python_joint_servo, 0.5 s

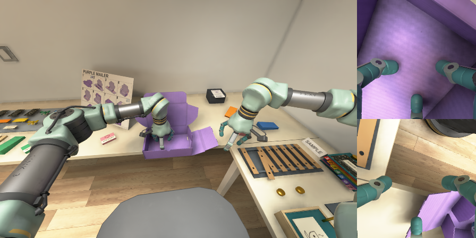R joints 106 61 -103 119 -108 96 127, 416 -275 99, 1 14 -99, 18 97 14, 75, tips 0 -45 147, 39 23 147, -39 23 146. L joints 86 15 -92 87 -128 105 98, 514 21 16, 1 0 -100, 53 85 1, 57, tips 0 37 146, 31 -17 145, -32 -18 145. Torso joints 270. Base. Head -7 40. Camera 107 -12 515, 76 -9 -65, -12 -99 0
right.servo_j([1.855, 1.069, -1.805, 2.080, -1.884, 1.677, 2.223])
right.gripper.move(0.075)
right.move_thumb(0.000, -0.045, 0.147)
right.move_index(0.039, 0.023, 0.147)
right.move_middle(-0.039, 0.023, 0.146)
left.servo_j([1.500, 0.253, -1.597, 1.526, -2.230, 1.840, 1.710])
left.gripper.move(0.057)
left.move_thumb(0.000, 0.037, 0.146)
left.move_index(0.031, -0.017, 0.145)
left.move_middle(-0.032, -0.018, 0.145)
torso.move(0.270)
base.move(0.000, 0.000, 0.000)
head.move(-0.122, 0.700)

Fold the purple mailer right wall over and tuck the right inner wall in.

right.servo_j([1.678, 1.106, -1.805, 2.077, -1.853, 1.424, 2.266])
right.gripper.move(0.074)
right.move_middle(-0.039, 0.023, 0.147)
left.servo_j([1.487, 0.253, -1.603, 1.519, -2.230, 1.833, 1.705])
left.gripper.move(0.064)
left.move_thumb(0.000, 0.040, 0.147)
left.move_index(0.034, -0.019, 0.147)
left.move_middle(-0.035, -0.020, 0.147)
torso.move(0.268)
